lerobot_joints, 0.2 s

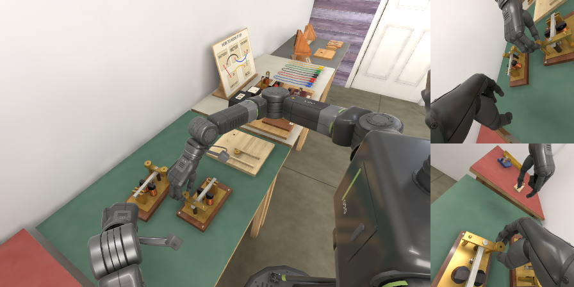R joints 79 37 -81 95 86 -56 -10, 497 -60 103, 0 0 -100, 41 91 0, 16, tips 11 30 124, 24 60 126, 6 62 125, -10 40 58, -22 41 52. L joints 67 40 -56 96 70 -60 -21, 571 130 162, 33 2 -94, -45 88 -14, 25, tips 15 -19 124, 15 -74 125, 6 -44 75, -10 -40 66, -21 -39 60. Torso joints 318. Base. Camera 269 327 713, 23 -71 -66, -95 -32 0
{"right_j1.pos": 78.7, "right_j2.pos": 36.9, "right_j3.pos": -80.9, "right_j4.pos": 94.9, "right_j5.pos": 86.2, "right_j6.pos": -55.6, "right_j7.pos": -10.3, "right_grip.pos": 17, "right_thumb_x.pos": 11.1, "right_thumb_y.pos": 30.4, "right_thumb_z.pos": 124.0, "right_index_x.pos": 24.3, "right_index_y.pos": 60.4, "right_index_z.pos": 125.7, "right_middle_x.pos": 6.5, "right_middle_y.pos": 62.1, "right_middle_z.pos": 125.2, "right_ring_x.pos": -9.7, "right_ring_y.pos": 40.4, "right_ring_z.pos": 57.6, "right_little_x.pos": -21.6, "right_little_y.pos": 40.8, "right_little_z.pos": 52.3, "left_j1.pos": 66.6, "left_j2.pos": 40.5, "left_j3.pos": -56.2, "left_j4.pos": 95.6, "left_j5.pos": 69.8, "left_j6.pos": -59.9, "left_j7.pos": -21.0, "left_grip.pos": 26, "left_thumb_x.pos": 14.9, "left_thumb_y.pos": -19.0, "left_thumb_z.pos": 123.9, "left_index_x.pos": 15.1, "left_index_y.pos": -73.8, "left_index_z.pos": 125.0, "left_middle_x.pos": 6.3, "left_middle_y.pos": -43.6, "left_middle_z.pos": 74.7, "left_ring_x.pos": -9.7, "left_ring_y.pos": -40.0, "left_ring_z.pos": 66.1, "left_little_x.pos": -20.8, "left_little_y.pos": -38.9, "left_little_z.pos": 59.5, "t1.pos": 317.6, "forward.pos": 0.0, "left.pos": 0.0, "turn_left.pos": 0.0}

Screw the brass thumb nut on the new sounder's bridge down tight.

{"right_j1.pos": 79.6, "right_j2.pos": 37.8, "right_j3.pos": -82.7, "right_j4.pos": 98.3, "right_j5.pos": 78.7, "right_j6.pos": -54.3, "right_j7.pos": 3.4, "right_grip.pos": 0, "right_thumb_x.pos": 21.1, "right_thumb_y.pos": 61.2, "right_thumb_z.pos": 111.0, "right_index_x.pos": 21.5, "right_index_y.pos": 44.8, "right_index_z.pos": 119.1, "right_middle_x.pos": 5.5, "right_middle_y.pos": 47.5, "right_middle_z.pos": 118.6, "right_ring_x.pos": -9.7, "right_ring_y.pos": 40.6, "right_ring_z.pos": 57.5, "right_little_x.pos": -21.6, "right_little_y.pos": 41.7, "right_little_z.pos": 50.8, "left_j1.pos": 66.6, "left_j2.pos": 40.5, "left_j3.pos": -56.2, "left_j4.pos": 95.6, "left_j5.pos": 69.8, "left_j6.pos": -59.9, "left_j7.pos": -21.0, "left_grip.pos": 26, "left_thumb_x.pos": 14.8, "left_thumb_y.pos": -18.8, "left_thumb_z.pos": 123.9, "left_index_x.pos": 15.0, "left_index_y.pos": -73.9, "left_index_z.pos": 125.0, "left_middle_x.pos": 6.5, "left_middle_y.pos": -43.2, "left_middle_z.pos": 73.9, "left_ring_x.pos": -9.8, "left_ring_y.pos": -40.1, "left_ring_z.pos": 65.9, "left_little_x.pos": -20.6, "left_little_y.pos": -38.8, "left_little_z.pos": 59.6, "t1.pos": 317.8, "forward.pos": 0.0, "left.pos": 0.0, "turn_left.pos": 0.0}
